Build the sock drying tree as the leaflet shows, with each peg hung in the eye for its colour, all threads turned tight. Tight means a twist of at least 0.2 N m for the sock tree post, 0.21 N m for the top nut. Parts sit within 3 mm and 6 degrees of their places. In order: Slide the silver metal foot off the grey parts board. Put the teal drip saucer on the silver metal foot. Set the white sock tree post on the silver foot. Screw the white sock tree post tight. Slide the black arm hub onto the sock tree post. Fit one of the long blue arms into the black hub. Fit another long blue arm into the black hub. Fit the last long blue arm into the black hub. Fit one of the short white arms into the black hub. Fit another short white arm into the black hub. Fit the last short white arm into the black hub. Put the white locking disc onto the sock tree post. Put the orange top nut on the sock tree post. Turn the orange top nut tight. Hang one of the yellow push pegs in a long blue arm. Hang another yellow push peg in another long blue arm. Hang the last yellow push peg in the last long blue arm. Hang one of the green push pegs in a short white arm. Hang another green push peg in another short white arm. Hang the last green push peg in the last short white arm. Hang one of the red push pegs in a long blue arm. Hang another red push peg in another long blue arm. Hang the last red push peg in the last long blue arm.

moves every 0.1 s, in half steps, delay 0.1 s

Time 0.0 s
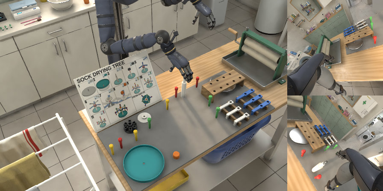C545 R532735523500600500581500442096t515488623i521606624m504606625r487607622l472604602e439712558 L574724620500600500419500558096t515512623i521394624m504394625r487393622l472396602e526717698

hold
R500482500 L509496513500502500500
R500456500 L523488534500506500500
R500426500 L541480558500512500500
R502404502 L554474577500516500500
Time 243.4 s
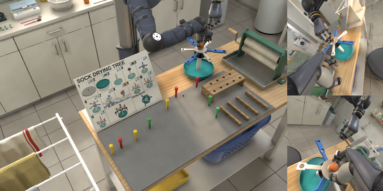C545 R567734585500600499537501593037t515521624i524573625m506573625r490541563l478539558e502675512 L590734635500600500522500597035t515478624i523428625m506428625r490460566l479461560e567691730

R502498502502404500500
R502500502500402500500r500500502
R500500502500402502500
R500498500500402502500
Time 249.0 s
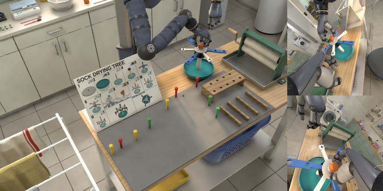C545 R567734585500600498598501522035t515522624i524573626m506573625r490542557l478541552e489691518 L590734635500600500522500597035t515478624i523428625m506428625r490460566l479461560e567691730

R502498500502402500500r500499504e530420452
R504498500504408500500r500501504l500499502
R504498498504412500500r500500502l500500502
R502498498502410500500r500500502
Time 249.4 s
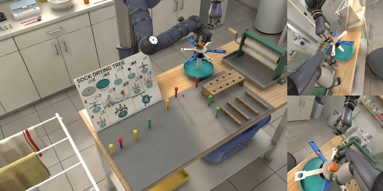C545 R567735585500600499559501581038t515520624i524574626m506574625r490541563l478539557e497677512 L590734635500600500522500597035t515478624i523428625m506428625r490460566l479461560e567691730

R502498498500404500500
R502500500500398500500r500500501l501500501
R502500502502394502500r500499501l501500501
R502498502500390502500
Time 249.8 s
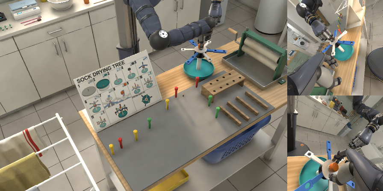C545 R567735584501600499491501600038t515520624i524574626m506574625r490541565l478539558e511676517 L590734635500600500522500597035t515478624i523428625m506428625r490460566l479461560e567691730

R502498502500390500500r500499501l500500501
R500500502500390502500e587478558
R498500500498390502500e585468560
R500500500498392500500
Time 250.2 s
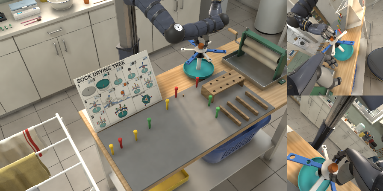C545 R568735585500600501422500562038t515520624i524574626m506574625r490540566l478539560e529672528 L590734635500600500522500597035t515478624i523428625m506428625r490460566l479461560e567691730

R500500500498398500500e559476555
R500500500496414500500e552462545
R502498500496450500500
R500500500
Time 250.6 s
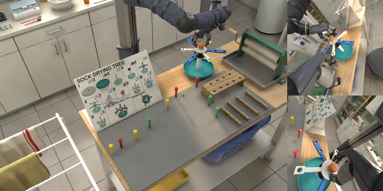C545 R568734585501600500400501500038t515520624i524574626m506574625r490540566l478539560e539666537 L590734635500600500522500597035t515478624i523428625m506428625r490460566l479461560e567691730

hold
hold
R500500498500500500500
Ri500498500
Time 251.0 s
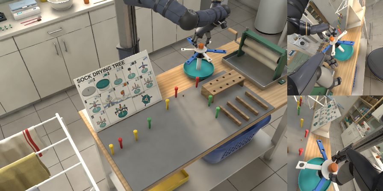C545 R568735585500600500400500497038t515520624i524574626m506574625r490540566l478539560e539666537 L590734635500600500522500597035t515478624i523428625m506428625r490460566l479461560e567691730

Rt500508500i500490500m500491500
R502498500500500502500t500511500i500488500m500488500
Rt500511500i500494500m500489500
Rt500499500i499498499m500499500
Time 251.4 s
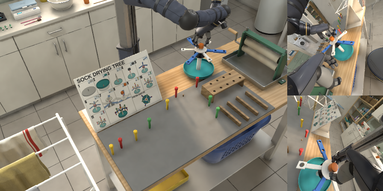C545 R568734585499600500400499497025t515526624i525566626m506567626r490540566l478539560e539666538 L590734635500600500522500597035t515478624i523428625m506428625r490460566l479461560e567691730

Rt501506498i499495498m500497498r500500499l501500499
Rt501513496i498491497m500494496r500500497l501500497
R500500500500522500500t502518495i498489497m500491496
R500498500500556500500r500500497e478504472
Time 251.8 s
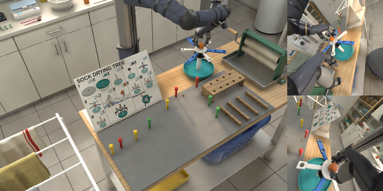C545 R568734585499600500400499503023t515527624i524565625m506566625r490540564l479539557e539667537 L590734635500600500522500597035t515478624i523428625m506428625r490460566l479461560e567691730

R500498500500582500500t502517495r500500497l501500498
R500498500500592498500m499491497l501500498
R500498500500598498500r500500497l500500498e441510441
R500498500502600500500r500501497l500500498
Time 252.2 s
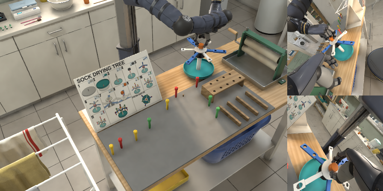C545 R568734584500600499423500563023t515527624i524565625m506566625r490540561l479539555e529669527 L590734635500600500522500597035t515478624i523428625m506428625r490460566l479461560e567691730

R500498498502598500500
R500498498500598500500r500501497l500501498
R500500498500600500500e424494447
R500500498500600498500
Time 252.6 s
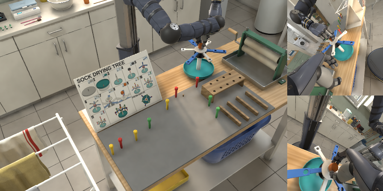C545 R568735585499600500485500599023t515528624i524565625m506566625r490541557l478540553e514670515 L590734635500600500522500597035t515478624i523428625m506428625r490460566l479461560e567691730

R500498498500596498500r500501499l500501499
R500500498500590500500
R498500500500586500500e439532489
R498500502498586498500t501516495i499489497r500501499l500501499e429576510
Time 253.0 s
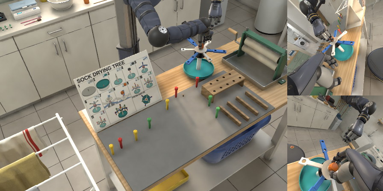C545 R568735585499600500551500586023t515528624i524565625m506566625r490542557l478541552e500671510 L590734635500600500522500597035t515478624i523428625m506428625r490460566l479461560e567691730

R498500500498590500500e429598530
R498500498498596500500
R498500500498600500500
R500500500498600500500
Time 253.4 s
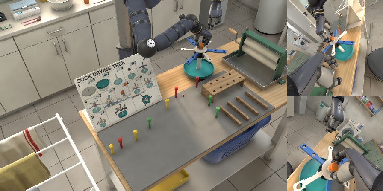C545 R568734585500600500594500534023t514528624i525564625m506566625r490542556l478542551e490689517 L590734635500600500522500597035t515478624i523428625m506428625r490460566l479461560e567691730

R500500500498598500500
R498500500498592500500
R498500500498578502500
R498500500498546502500
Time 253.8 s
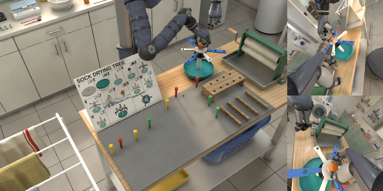C545 R568734585500600501595500469023t514527624i525564625m506566625r490542556l478542551e492704532 L590734635500600500522500597035t515478624i523428625m506428625r490460566l479461560e567691730

hold
hold
Rt503516496i498491498r499501500
Rt501508499i499496499m500496499
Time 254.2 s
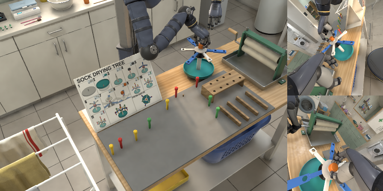C545 R568734585500600500592500462023t514527624i525564626m506566625r490542556l478542551e493705534 L590734635500600500522500597035t515478624i523428625m506428625r490460566l479461560e567691730

R498498500500496502500t499500500i500500499m500501500r500499500
R498498500500494500500t499498500i500501500m500502500r501499500
R496500500500488500500t499497500i500502500m500503500
R498500500500456500500t499497500i500503500m500504500
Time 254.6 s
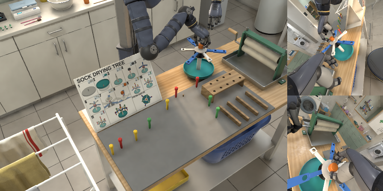C545 R568734585500600500594500466028t514525624i525567626m506568625r491542556l478542551e492704533 L590734635500600500522500597035t515478624i523428625m506428625r490460566l479461560e567691730

R498500502500422500500t500495500i500508500m500505500r500499502l501499502
R498500500500402500500t501497500i499507500r500499506l500499503
R498502500502394500500t501498500i499504500l500499505e497416423
R500500500502396500500l500499504
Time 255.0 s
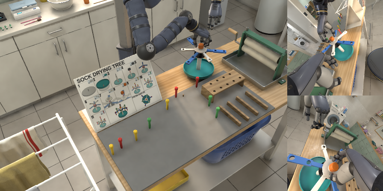C545 R567735585499600499595501531037t514521624i524574626m506573625r491541561l478541554e490691518 L590734635500600500522500597035t515478624i523428625m506428625r490460566l479461560e567691730

R502498500502402500500r499500502
R502496500504406500500r499500502l501498503e539432469
R502498498504410500500l501499503
R504498498502410498500r500500502
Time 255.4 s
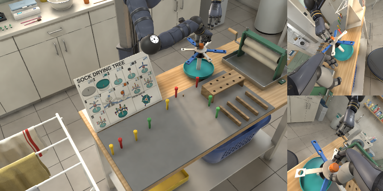C545 R567735585500600499553501585038t515521624i524574626m506573625r490541563l479539558e497677512 L590734635500600500522500597035t515478624i523428625m506428625r490460566l479461560e567691730

R502498500502404500500r500500502
R502498500502398500500l500500501
R502500502500394500500r500500501
R500500502500392502500
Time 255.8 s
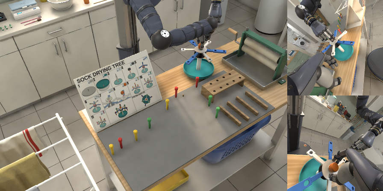C545 R567735585501600500482500598038t515521624i524574626m506573625r490541565l479539559e511676517 L590734635500600500522500597035t515478624i523428625m506428625r490460566l479461560e567691730

R500498502500390502500
R500498502500390500500e587478558
R500500500498390500500
R500500500498392500500e573472558
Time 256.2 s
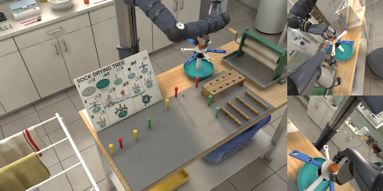C545 R568735585501600501416500554038t515521624i524574626m506573625r490541566l478539560e529673529 L590734635500600500522500597035t515478624i523428625m506428625r490460566l479461560e567691730

R500500500498398502500
R502498500496414502500e552462545
R500498500498450500500
R500500498498482500500
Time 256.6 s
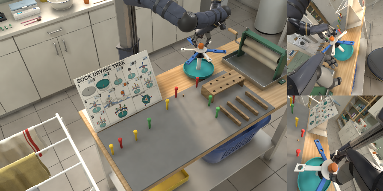C545 R568735585500600500400500498038t515521624i524574626m506573625r490541566l478539560e539666537 L590734635500600500522500597035t515478624i523428625m506428625r490460566l479461560e567691730

hold
hold
R500498498500502500500t500505500i500494500m500495500
R502498500t500509500i500490500m500491500
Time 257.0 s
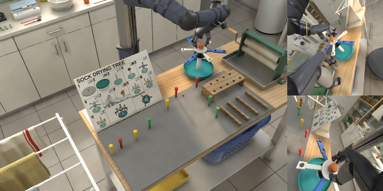C545 R568735584500600500400500497036t515522624i524572626m506572625r490541566l478539560e539666537 L590734635500600500522500597035t515478624i523428625m506428625r490460566l479461560e567691730

R502498500t501509499i499495499m500495499l500500499
Rt500499500i500497500m500497500l501500500
Rt501506499i499495499m500496499
R500500498500506500500t502519494i499487497m500489496r500500498l500500498
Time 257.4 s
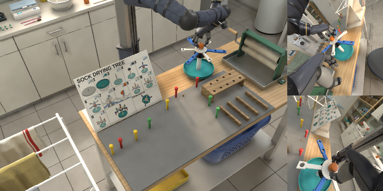C545 R568735585500600500400500497026t515526624i524567626m506567626r490541566l479539559e539666537 L590734635500600500522500597035t515478624i523428625m506428625r490460566l479461560e567691730

R500500498500536500500t504533488i498482494m500484493r500500497l500500497e487500483
R500500498500568500500t504535485i497481493m499483492
R500498498500586500500i497481493r500500497l501501497
R500498498502596500500m499482492r500500497
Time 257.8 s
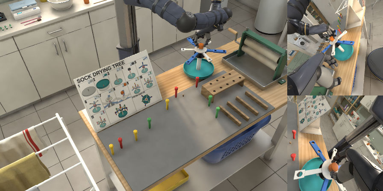C545 R568735584500600499408500539022t513529624i524565625m505566625r490541562l479539556e534668531 L590734635500600500522500597035t515478624i523428625m506428625r490460566l479461560e567691730

R500498500502598498500t507533486l501501498e437510440
R500498500500598498500r500500497l500500498
R500498498500598500500
R500500498500600500500t507532487m499483493r500501497l500500498e422502445
